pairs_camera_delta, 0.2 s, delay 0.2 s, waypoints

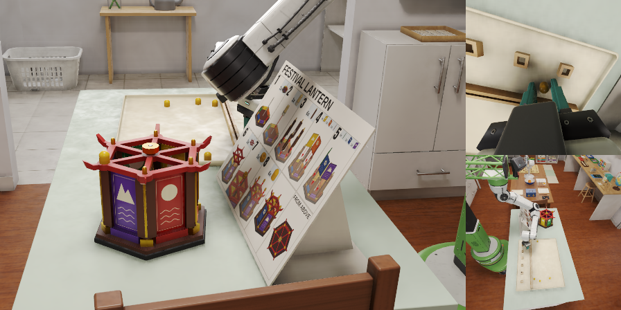R 54 -31 1450, -2 92 39, 53 34 -78, 31. Base. Camera 557, 2 -92 -39

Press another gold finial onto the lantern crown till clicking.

position x=+0 y=+0 z=+0 rotation rx=+0.0 ry=-0.3 rz=+0.7 grip=-31 | base forward=+0 left=+0 turn_left=+0.0
